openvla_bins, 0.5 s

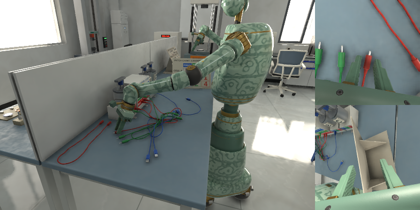R 331 -518 1657, -51 86 -9, 0 10 99, 50. L -198 124 910, -38 90 20, -46 -37 80, 25. Base. Camera 499, 1 -92 -40

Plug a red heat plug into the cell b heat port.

128 128 128 128 128 128 116 128 131 130 128 128 128 57 128 128 128
